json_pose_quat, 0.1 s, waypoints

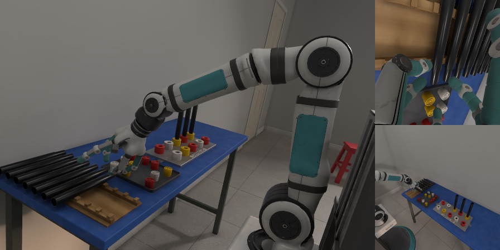R 567 54 100, 49 9 -87, 66 -69 30, 75, tips 0 -27 147, 97 -32 140, 16 21 147, -50 68 147, -25 -8 147. Base. Camera 46 652 475, 42 -87 -26, -87 -47 17
{"arm": {"position": [0.567, 0.054, 0.100], "rotation": [0.061, 0.883, 0.390, 0.252], "gripper": 0.075, "thumb": [0.000, -0.027, 0.147], "index": [0.097, -0.032, 0.140], "middle": [0.016, 0.021, 0.147], "ring": [-0.050, 0.068, 0.147], "little": [-0.025, -0.008, 0.147]}, "base": [0.000, 0.000, 0.000]}

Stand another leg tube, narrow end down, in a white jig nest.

{"arm": {"position": [0.577, 0.112, 0.086], "rotation": [0.091, 0.870, 0.441, 0.199], "gripper": 0.076, "thumb": [0.000, -0.026, 0.147], "middle": [0.015, 0.021, 0.147], "little": [-0.025, -0.009, 0.146]}, "base": [0.000, 0.000, 0.001]}
